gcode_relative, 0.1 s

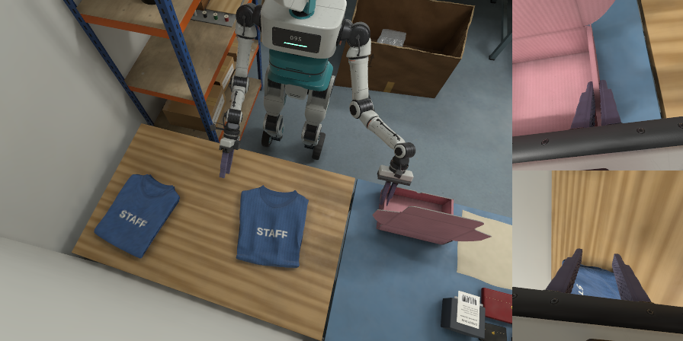R 682 -167 128, 74 0 -67, -67 0 -74, 55. L 589 540 61, 57 3 -82, 4 -100 0, 9. Base. Camera 1155 213 1397, -38 -18 -91, -31 95 -6

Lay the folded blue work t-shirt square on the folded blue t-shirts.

T2 G91 G1 X2.6 Y-4.1 Z0.2 A0.0 B0.0 C0.0 S7.4
